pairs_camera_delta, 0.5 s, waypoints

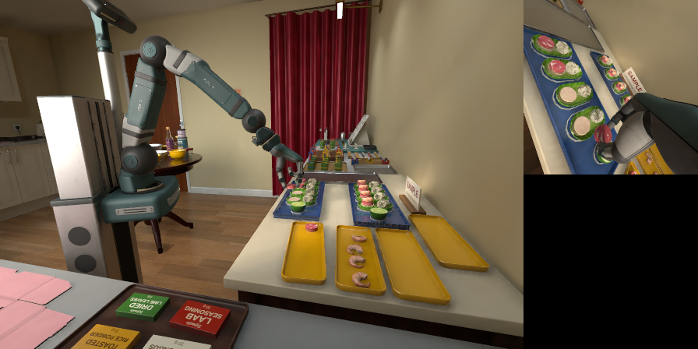R 97 31 848, 5 99 9, 100 -5 8, 16, tips 14 25 124, 15 69 125, 7 44 68. Base. Camera 314, -4 -97 -23

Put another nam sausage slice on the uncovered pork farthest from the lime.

position x=+33 y=+1 z=+96 rotation rx=+0.3 ry=-9.1 rz=-2.3 grip=-15 thumb thumb_x=+2 thumb_y=+5 thumb_z=-1 index index_x=+1 index_y=-5 index_z=-1 middle middle_x=+0 middle_y=+0 middle_z=+0 | base forward=+0 left=+0 turn_left=+0.0
